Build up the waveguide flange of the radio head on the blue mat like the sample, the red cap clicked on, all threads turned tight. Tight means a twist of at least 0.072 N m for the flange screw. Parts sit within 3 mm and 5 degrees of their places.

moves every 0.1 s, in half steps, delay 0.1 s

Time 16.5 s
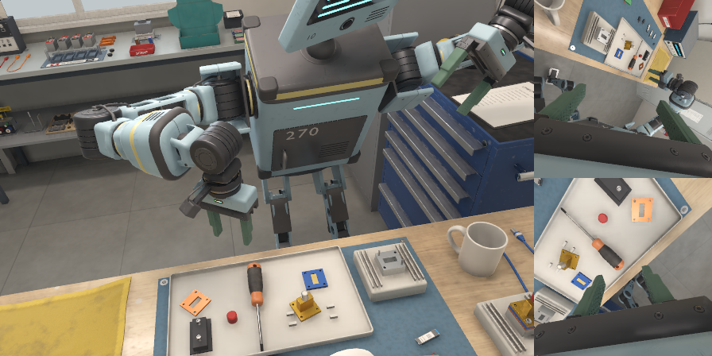C538 R470648392500600500410500544058e407604432 L582595429436571471436429471110e662587500

R417550458498522499500
R427550461497520501500
R439552468499516502500
R462556480500510500500
R482558491e494510506 L500500500
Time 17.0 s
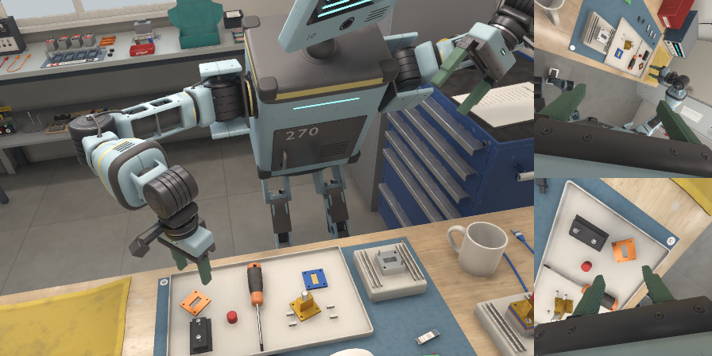C538 R450662382500600500420500560058e399611438 L582594429436571471436429471110e661587500

R495548496e500504500
R500530500e501510498
R502516501e501510498
Re500502500
hold
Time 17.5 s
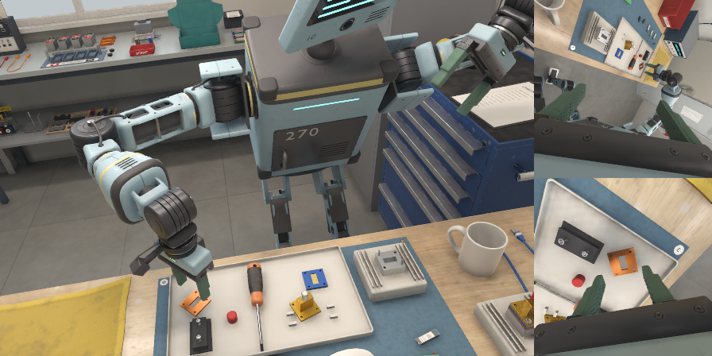C538 R449672382500600500420500560058e398614439 L582594429436571471436429471110e661587500

hold
hold
hold
R498512499
R496526499
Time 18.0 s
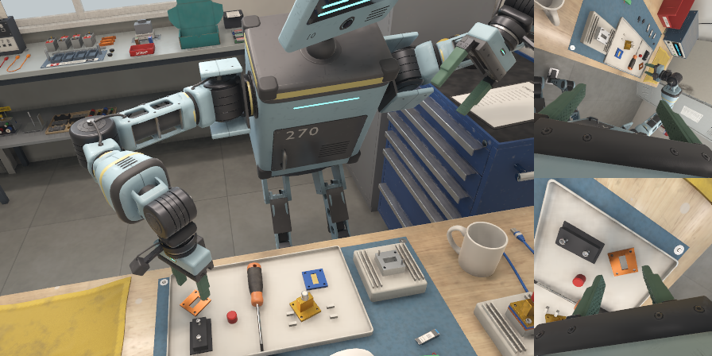C538 R449672381500600500420500560058e398614439 L582594429436571471436429471110e662587500

R495538496
R495544496
R498538499
R499526502
R500514500
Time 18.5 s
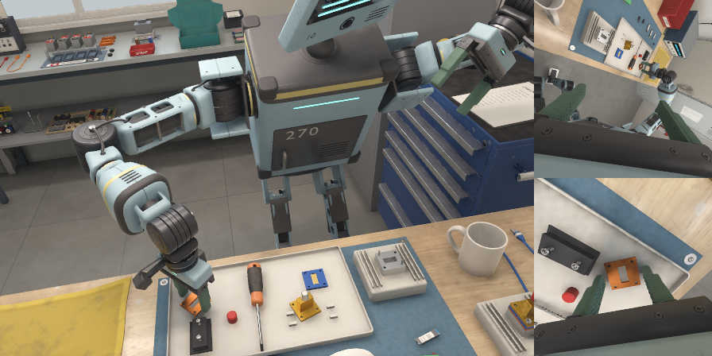C538 R448681381500600500420500560058e398617439 L582594428436571471436429471110e662587500

hold
hold
R500500500500502500485
hold
R500500500500500500500
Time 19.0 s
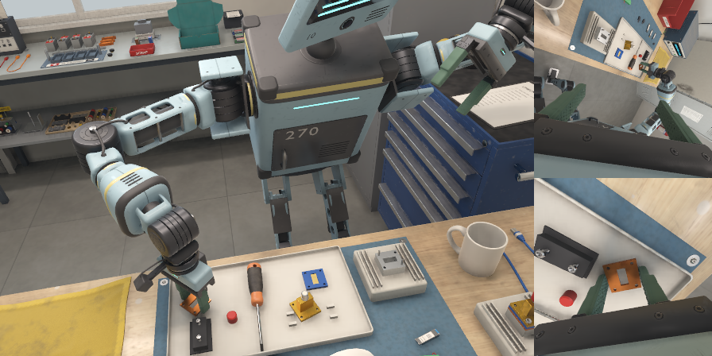C538 R448683381500600500421500561047e398618439 L582594429436571471436429471110e662587500

hold
R500500500500500500495
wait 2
R500486500
R500468500
R503440499
R508420501
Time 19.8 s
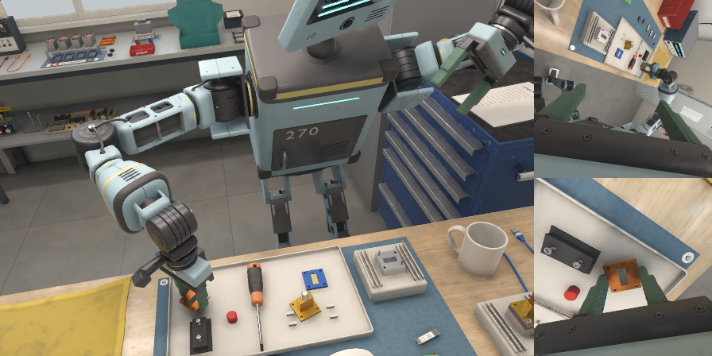C538 R448678381500600500421500561047e398617439 L582594428436571471436429471110e662587500

R533420503500506500500e514472486
R561436507500514500500e527468471
R586462509502518501500
R600484510500520500500
R604496512500522500500
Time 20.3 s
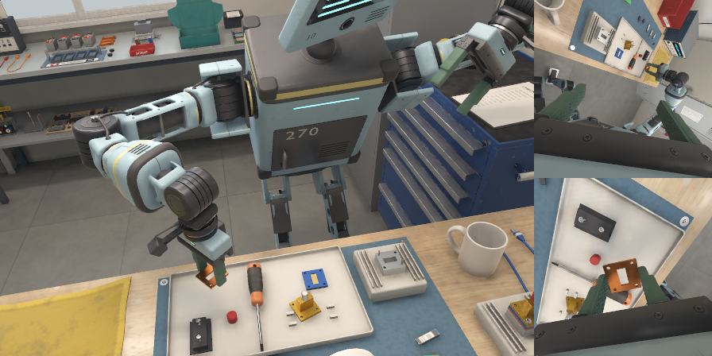C538 R463662383500600500427500569047e403610434 L582594429436571471436429471110e661587500

R605496514500522500500
R603496513500522500500e565482453
R604496512501522498500
R604496512501522498500
R604496512500522500500
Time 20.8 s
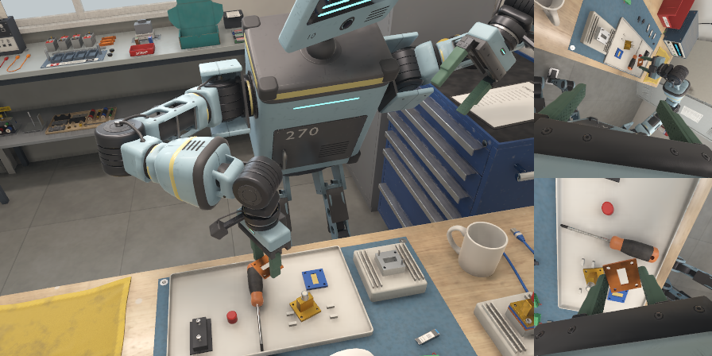C538 R491661386500600500443500582047e420607421 L582594429436571471436429471110e661587500

R604496512500522500500
R604496512500520500500e587488469
R604496512500520500500e587488476
R603494513498522499500e590490481
R603496513501522498500e592492486
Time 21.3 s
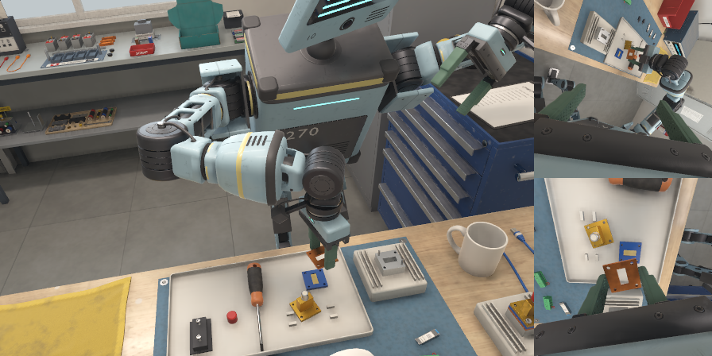C538 R520660389499600500461499592047e444604412 L582594429436571471436429471110e661587500

R604496512501522498500
R602496511500522500500
R598498511498520499500
R585504511498516499500
R565514508500514500500
